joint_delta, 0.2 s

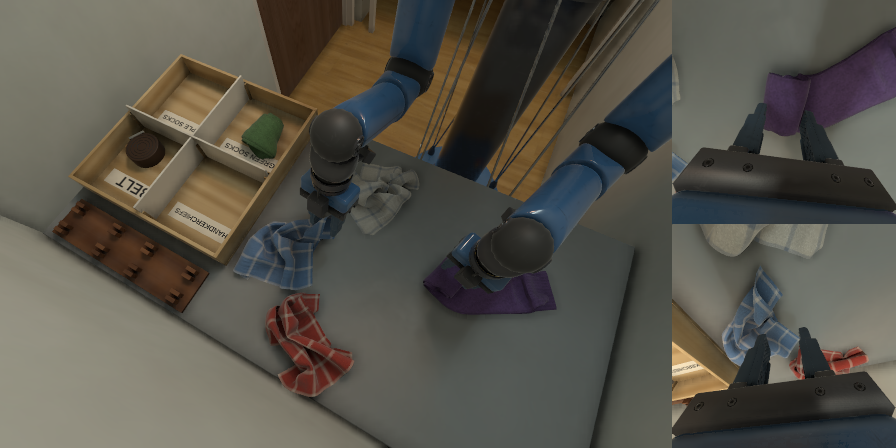R joints 9 -2 124 -1 -108 5, 442 -274 116, 24 -5 -97, 23 97 1, 39. L joints -28 10 101 6 -111 7, 430 5 65, -4 -9 -99, 39 91 -10, 45. Torso joints 656. Base. Camera 660 -139 731, -33 -17 -93, -36 93 -4

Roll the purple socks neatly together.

L437508484418500534500 B500500500
